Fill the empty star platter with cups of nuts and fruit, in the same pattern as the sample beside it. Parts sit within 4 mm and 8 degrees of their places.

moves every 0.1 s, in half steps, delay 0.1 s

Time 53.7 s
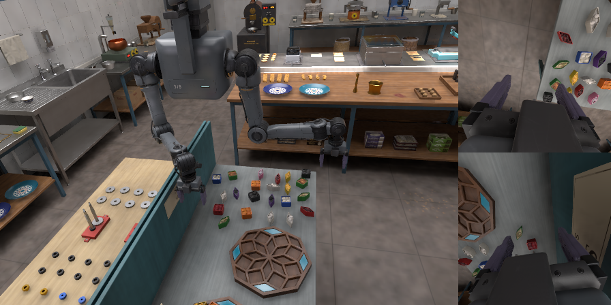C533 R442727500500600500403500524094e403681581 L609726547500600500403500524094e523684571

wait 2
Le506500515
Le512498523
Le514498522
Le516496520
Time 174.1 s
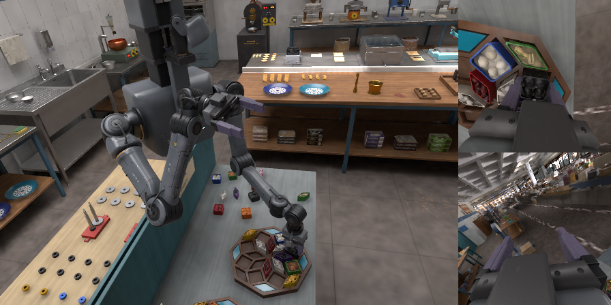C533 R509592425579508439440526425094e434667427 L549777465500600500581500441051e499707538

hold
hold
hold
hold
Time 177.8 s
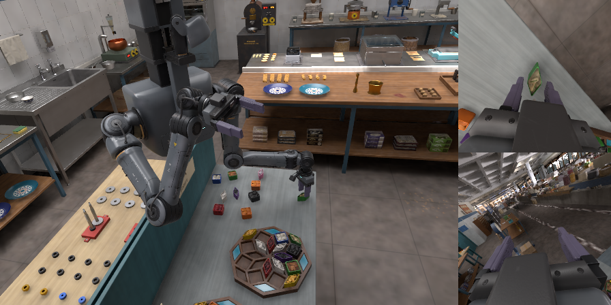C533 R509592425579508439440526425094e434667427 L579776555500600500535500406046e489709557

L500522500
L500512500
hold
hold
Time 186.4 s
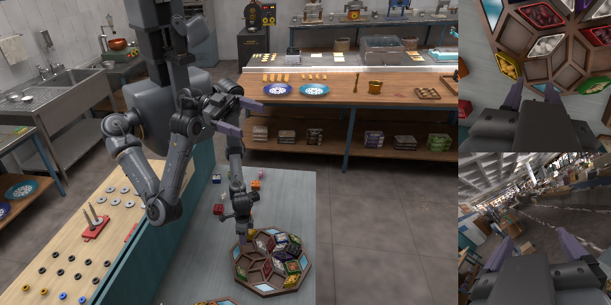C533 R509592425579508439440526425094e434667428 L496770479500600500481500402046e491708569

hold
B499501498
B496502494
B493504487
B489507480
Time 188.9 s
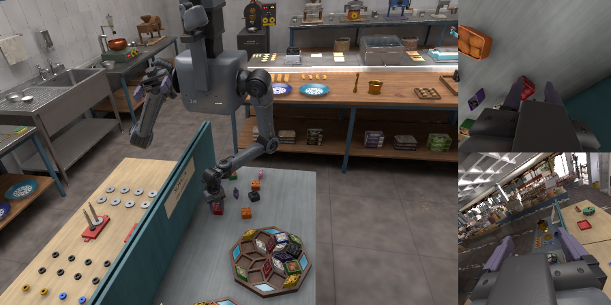C533 R427592486496508400404526506094e386667549 L463770528500600500409500459046e535708583

B461528425
B463527428
B465526432
B466524436
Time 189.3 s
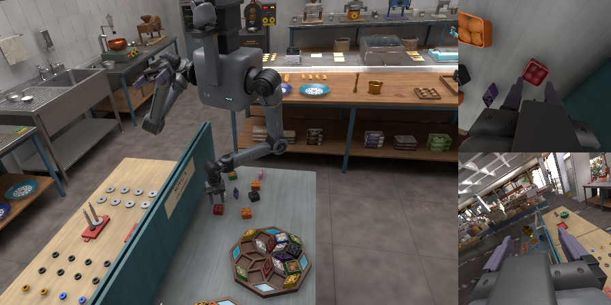C533 R418592514470508405409526531094e394667581 L464770545500600500401500485046e546708580

B468522440
B471520445
B474518451
B477516456
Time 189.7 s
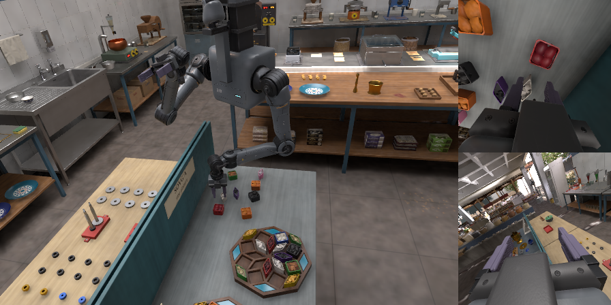C533 R416592532455508411415526546094e405667606 L467770555500600500400500501046e554708576

B480514462
B483511468
B487509475
B490506481
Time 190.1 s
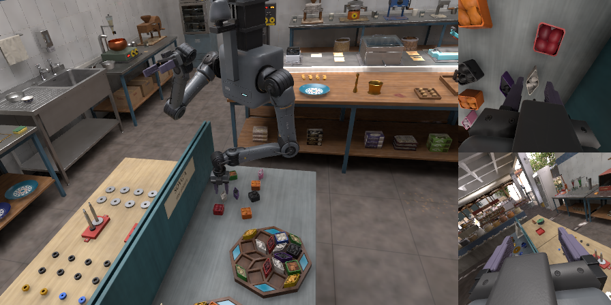C533 R417592547444508418422526556094e415667620 L470770562500600500401500514046e559708572

B494504488
B497502495
hold
hold
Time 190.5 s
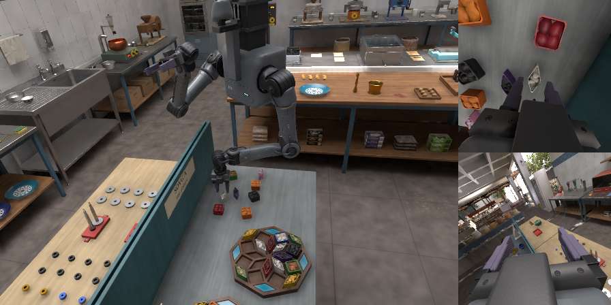C533 R417592550441508420423526559094e418667624 L471770564500600500401500517046e561708570

hold
hold
L500510500
L500522500
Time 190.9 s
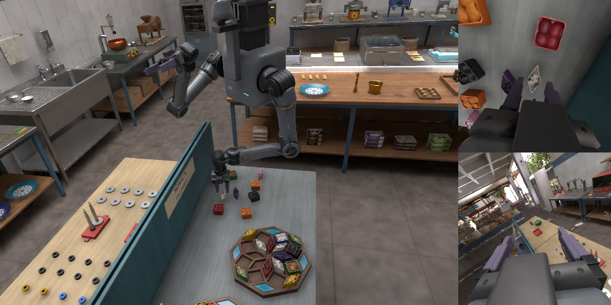C533 R417592550441508420423526559094e418667624 L471770564500600500401500517046e561708571

L500532500
L500536500
L500534500
L500528498
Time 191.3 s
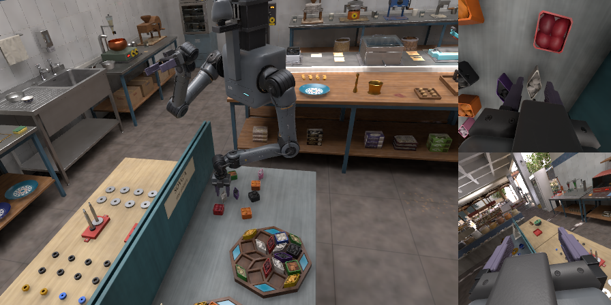C533 R417592550441508420423526559094e418667624 L471777564500600500401500517046e560708571

L500518498
L500510500
hold
hold
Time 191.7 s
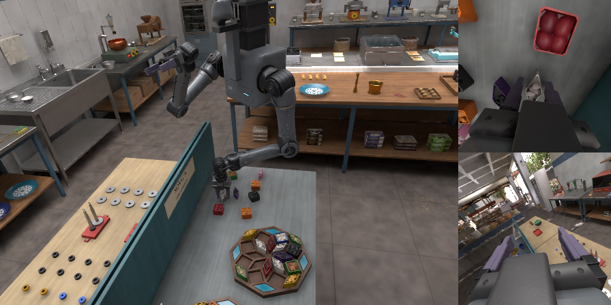C533 R417592550441508420423526559094e418667624 L471781564500600500401500517046e559708572

L500500500500500500481
hold
hold
hold
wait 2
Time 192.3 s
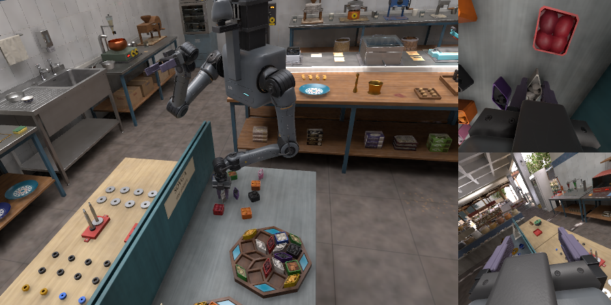C533 R417592550441508420423526559094e418667624 L471781564500600500401500517031e559708572

L500498500
L500492500500500500495
L500482498500502500500
L503468488500504500500
L509454473500506500500
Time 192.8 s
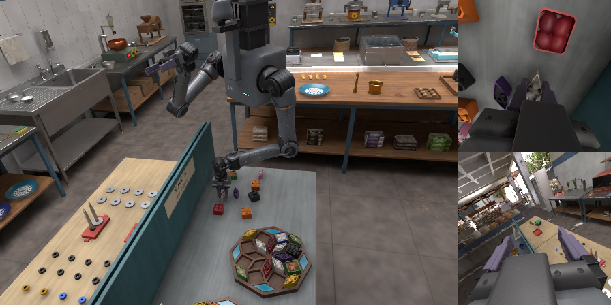C533 R417592550441508420423526559094e418667624 L471779564500600500402500517031e559708572

L518448448500510500500
L524450426500516500500
L530462413500520500500
L530476405500522498500
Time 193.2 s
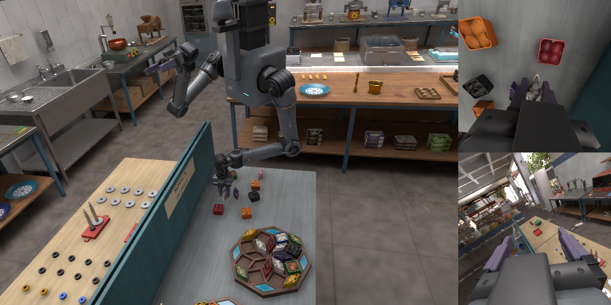C533 R417592550441508420423526559094e418667624 L474768553500600500403500525031e562708574

L531490403500522498500
L531496401498520500500
L533500403498520500500
L533500403498522500500
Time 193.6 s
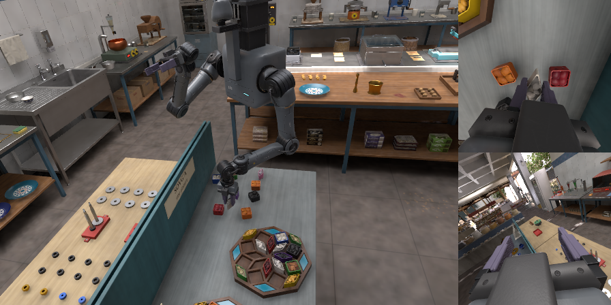C533 R417592550441508420423526559094e418667624 L481765531500600500409500541031e559708578

L531500403500522500500
L531500403500522500500
L533500401498522500500
L533498401498522500500
